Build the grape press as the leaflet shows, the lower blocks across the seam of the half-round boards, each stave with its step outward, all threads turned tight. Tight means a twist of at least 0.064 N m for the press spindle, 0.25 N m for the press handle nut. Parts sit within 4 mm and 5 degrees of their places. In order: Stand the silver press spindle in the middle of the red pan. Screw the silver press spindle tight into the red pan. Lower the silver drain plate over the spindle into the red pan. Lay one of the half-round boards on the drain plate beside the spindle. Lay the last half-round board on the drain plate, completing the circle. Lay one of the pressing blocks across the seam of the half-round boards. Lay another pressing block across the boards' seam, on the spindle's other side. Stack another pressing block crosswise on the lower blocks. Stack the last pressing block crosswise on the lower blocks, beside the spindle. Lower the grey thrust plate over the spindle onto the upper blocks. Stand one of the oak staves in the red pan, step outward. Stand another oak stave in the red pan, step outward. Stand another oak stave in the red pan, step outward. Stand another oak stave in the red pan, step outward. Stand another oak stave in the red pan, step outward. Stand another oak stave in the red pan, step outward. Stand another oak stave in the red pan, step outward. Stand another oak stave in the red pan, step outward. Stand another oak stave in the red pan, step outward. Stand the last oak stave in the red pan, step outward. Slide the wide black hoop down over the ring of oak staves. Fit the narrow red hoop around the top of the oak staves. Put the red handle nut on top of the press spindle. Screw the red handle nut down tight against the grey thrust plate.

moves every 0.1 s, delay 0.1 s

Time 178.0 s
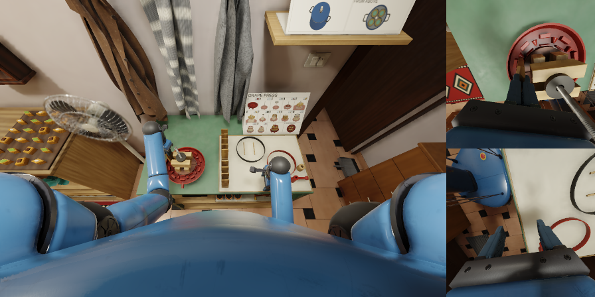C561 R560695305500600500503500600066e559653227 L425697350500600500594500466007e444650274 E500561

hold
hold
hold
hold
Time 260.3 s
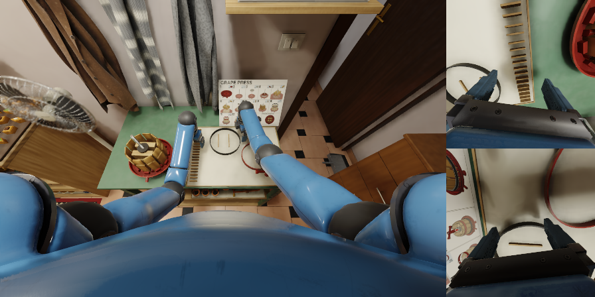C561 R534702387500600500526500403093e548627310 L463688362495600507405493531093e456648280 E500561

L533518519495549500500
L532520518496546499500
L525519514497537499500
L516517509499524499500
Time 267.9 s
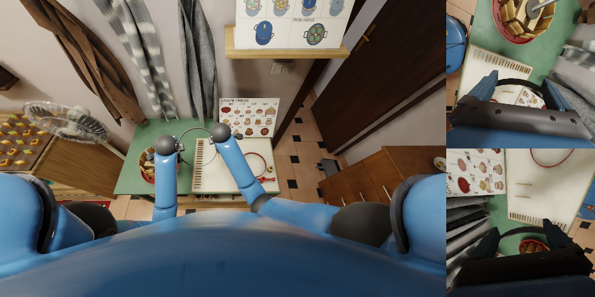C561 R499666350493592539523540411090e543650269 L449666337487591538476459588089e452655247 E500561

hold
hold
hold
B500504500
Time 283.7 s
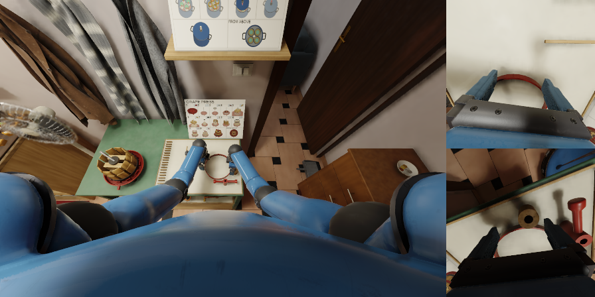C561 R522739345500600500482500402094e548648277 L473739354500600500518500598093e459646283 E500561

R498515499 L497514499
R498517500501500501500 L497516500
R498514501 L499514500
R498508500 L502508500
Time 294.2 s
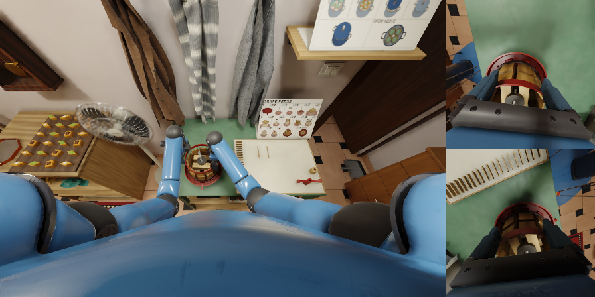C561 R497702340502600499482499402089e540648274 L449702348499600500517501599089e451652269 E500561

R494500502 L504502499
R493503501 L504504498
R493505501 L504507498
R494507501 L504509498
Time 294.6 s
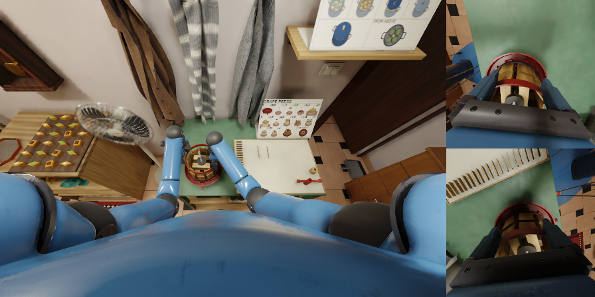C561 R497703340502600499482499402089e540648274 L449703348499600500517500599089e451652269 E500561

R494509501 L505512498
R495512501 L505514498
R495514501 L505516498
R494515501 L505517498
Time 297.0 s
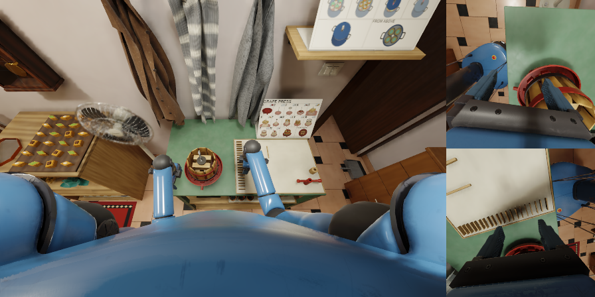C561 R542711334499600500487500401064e557654256 L440709312500600501516499599094e453654233 E500561

R562509493500498499500 L500501487
R562509493500497499500
R562509492
R563509492500498499500
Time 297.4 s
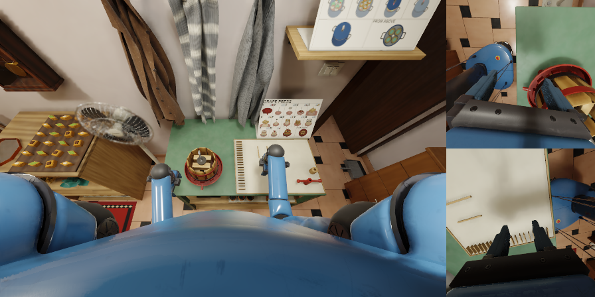C561 R569716330499600500492500400047e560655251 L441709305500600501517499598094e455652226 E500561

R562510492500497499500
R562510492
R563509492501498499500
R563509492501497499500
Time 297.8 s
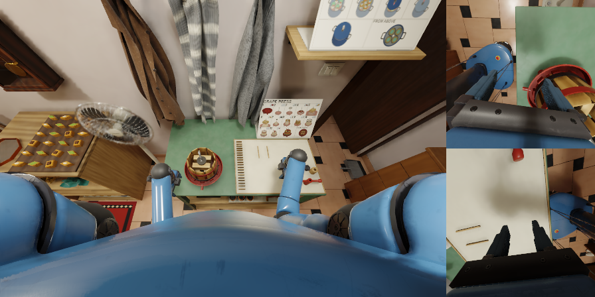C561 R597720326499600500495500400047e564654254 L441709305500600501517499598094e455653226 E500561

R563509492500497498500
R563509492
R560509493500498499500
R555509493
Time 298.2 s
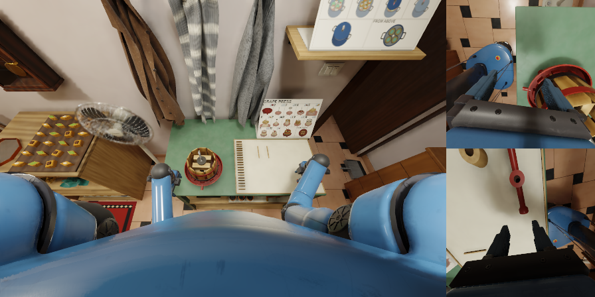C561 R624724323499600501498501400047e574652262 L441709305500600501517499598094e455653226 E500561

R542508495499498499500
R527507497
R513504499
R503501499
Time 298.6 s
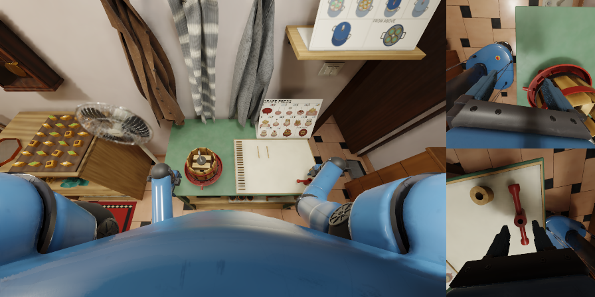C561 R642728320499600500501500400047e585648269 L440709305500600501517499598094e455653226 E500561

hold
hold
R499506501
R499514501501501500500
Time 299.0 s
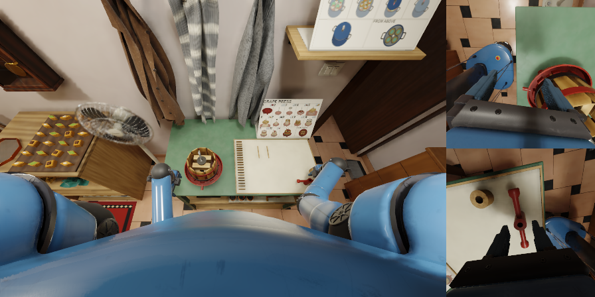C561 R644728320500600500501500400047e586647269 L441709305500600501517499598094e455653226 E500561

R499519501
R500520500
R500517500
R500512500
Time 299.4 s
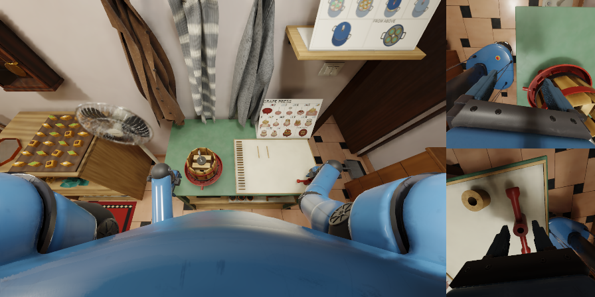C561 R643736320500600501500501400047e588646271 L441709305500600501517499598094e455653226 E500561

R499507500
R500501500
hold
hold
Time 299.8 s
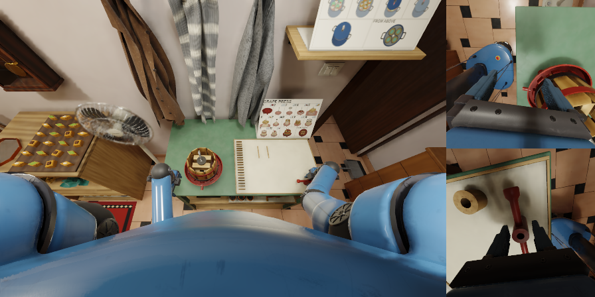C561 R643740320500600501500501400047e590645272 L441709305500600501517499598094e455653226 E500561

hold
R500500500500500500469
hold
hold
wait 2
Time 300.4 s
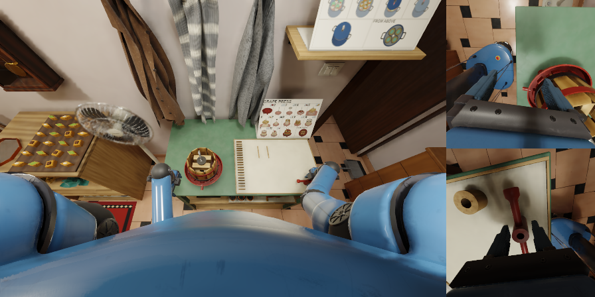C561 R643740320500600501500501400046e590645272 L441709305500600501517499598094e455653226 E500561

hold
hold
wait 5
R501500500
hold
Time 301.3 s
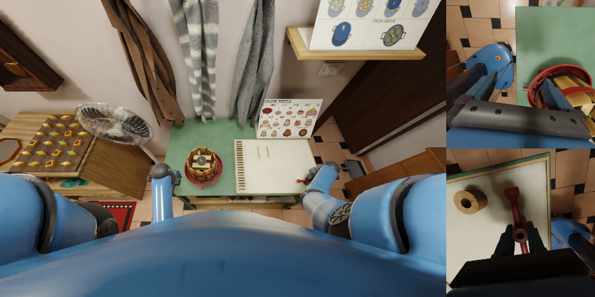C561 R643740320500600500500500400028e590645272 L441709305500600501517499598094e455653226 E500561

hold
R500489500
R497478500500499499500
R483470503500495500500
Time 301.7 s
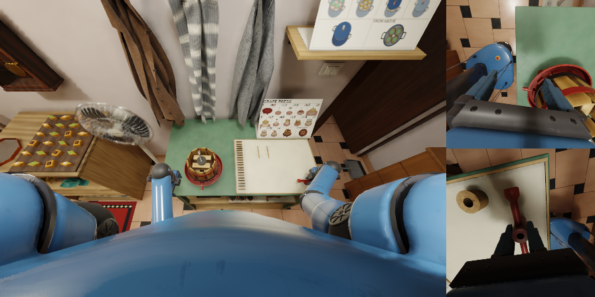C561 R643738320500600501500501400028e589646271 L441709305500600501517499598094e455653226 E500561

R465467505501491501500
R452469507501488500500
R445475507501486500500
R443479508501485501500
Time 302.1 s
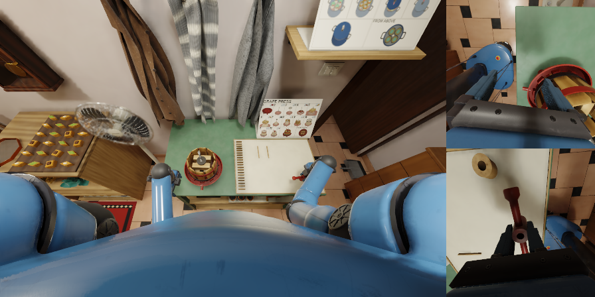C561 R627723323500600502515502401028e576651264 L441709305500600501517499598094e455653226 E500561

R443480508501485501500
R444480508500485501500
R444480508500485501500
R443480508501485500500
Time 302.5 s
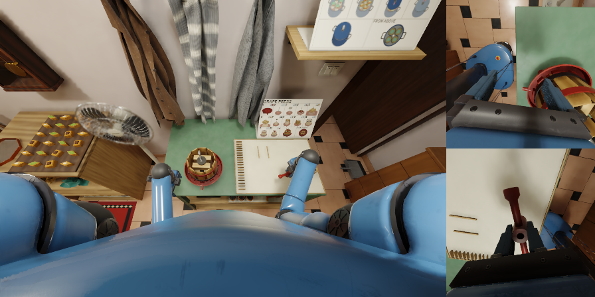C561 R605716326500600502535502406028e565654255 L441709305500600501517499598094e455653226 E500561

R442479508501485500500
R443479509500486501500
R444479509501486501500
R443479510502485501500
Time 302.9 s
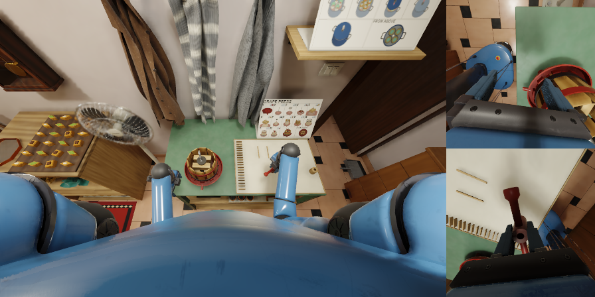C561 R577706330499600503557503418028e561655250 L441709305500600501517499598094e455653226 E500561

R443479511502485501500
R443478511503485501500
R443478511504485502500
R442479511504486502500
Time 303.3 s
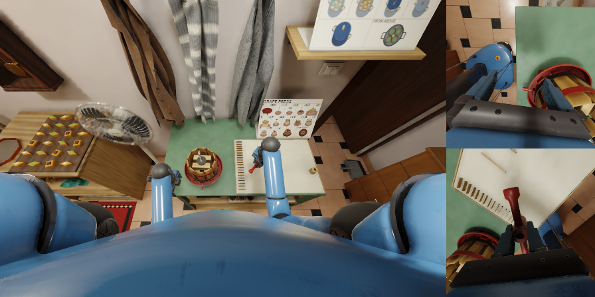C561 R552697334498600507574506433028e559654251 L440709305500600501517499598094e455653226 E500561

R442479512505486502500
R442479512504485502500
R442479511504485501500
R442479510503485500500
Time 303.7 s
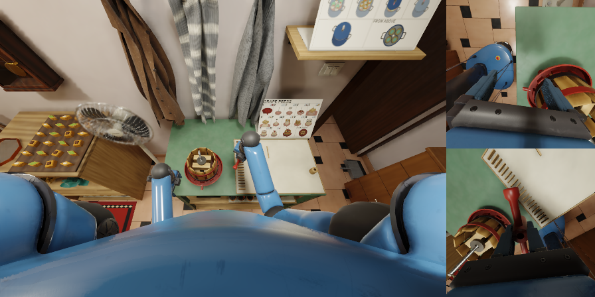C561 R527688339494599512587511452028e555654258 L441709305500600501517499598094e455653226 E500561

R442479509502485499500
R442479508500485498500
R442479506498485497500
R443480505496485496500
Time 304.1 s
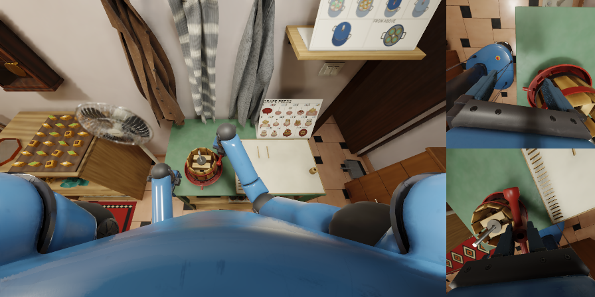C561 R501680343494599512596509473028e545650270 L441709305500600501517499598094e455653226 E500561

R447481504496486496500
R456484502496488497500
R465488501496490498500
R474492501496492498500
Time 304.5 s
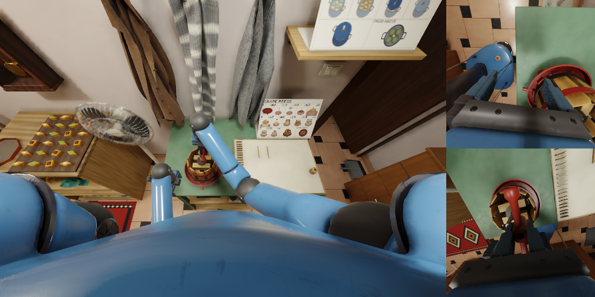C561 R480673344498600504600502492028e530642282 L441709305500600501517499598094e455653226 E500561

R481494500497494498500
R490496500
hold
hold
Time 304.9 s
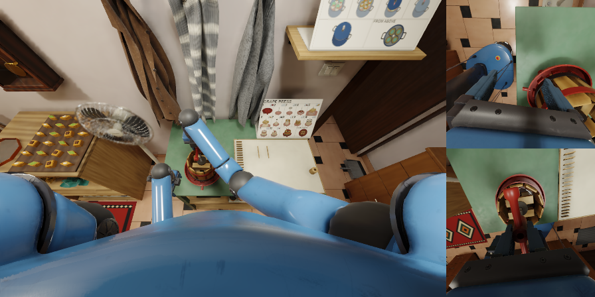C561 R473672344501600500600499499028e523636286 L441709305500600501517499598094e455653226 E500561

hold
hold
R500499499
R500500498
R500502498
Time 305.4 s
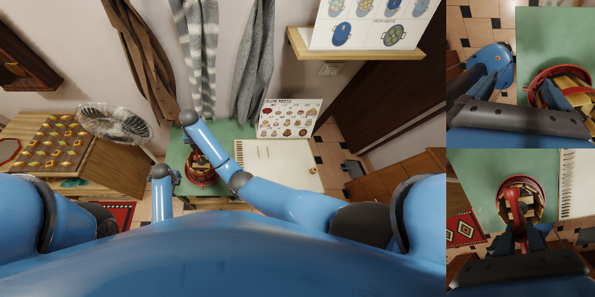C561 R473672344500600500600500499028e523636286 L441709305500600501517499598094e455653226 E500561

R500502498
R500503498
R500503499
R500503500
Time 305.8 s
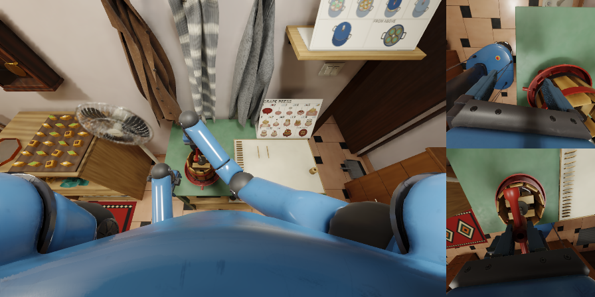C561 R473673344500600500600500499028e523637286 L441709305500600501517499598094e455653226 E500561

hold
hold
hold
hold
R501498499
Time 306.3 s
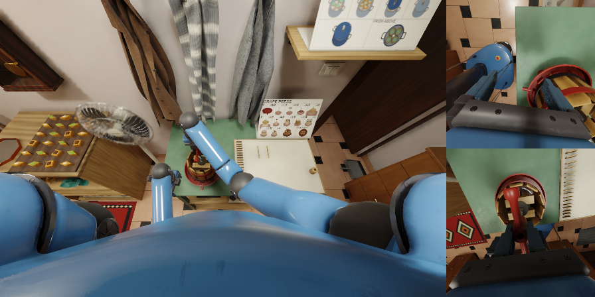C561 R473675344500600500600500499028e524637286 L441709305500600501517499598094e455653226 E500561

hold
R500498499
hold
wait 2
R500507499
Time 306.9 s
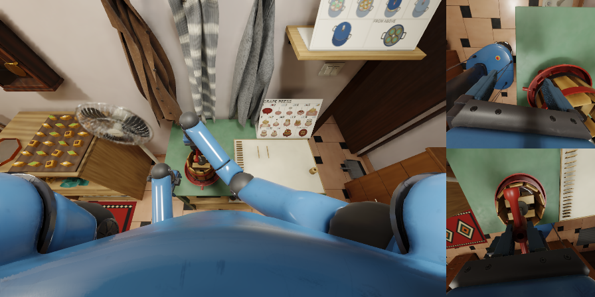C561 R473674343500600500600500499028e524637285 L441709305500600501517499598094e455653226 E500561

R500517499
R501527499
R501532500
R500530500
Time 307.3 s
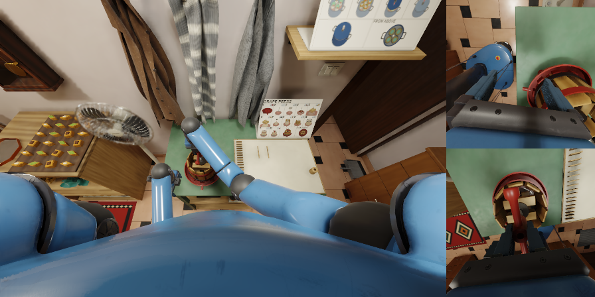C561 R473684343501600500600499499028e525638284 L441709305500600501517499598094e455653226 E500561

R500524499
R500516499
R500511500500503501500
R500505500500518500500
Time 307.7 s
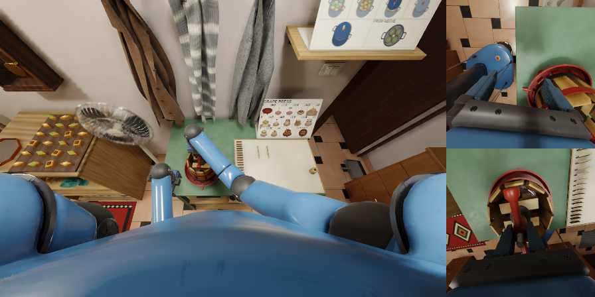C561 R473694343500600500600500499028e525639283 L441709305500600501517499598094e455653226 E500561

R500500499500535500500
R500499499500545500500
R500499499500550500500
R501500499500552500500
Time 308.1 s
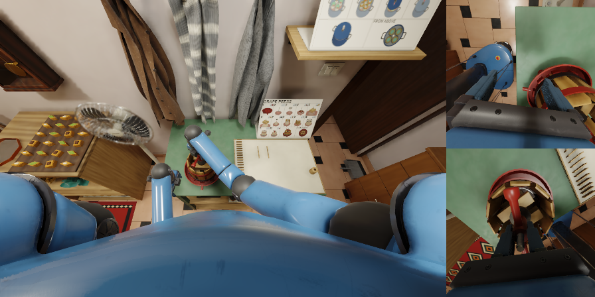C561 R473695344500600500584500446028e525639283 L441709305500600501517499598094e455653226 E500561

R501500499500552500500
R501500499500552500500
R501500499500553500500
R501500499499553500500
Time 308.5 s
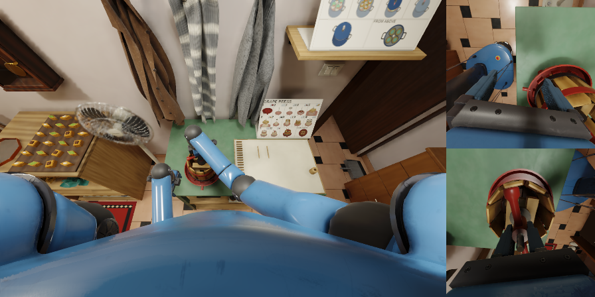C561 R473695344500600500519500402028e526639283 L441709305500600501517499598094e455653226 E500561

R501500498499552500500
R501500498500552500500
R501500498499553500500
R501500498499553500500
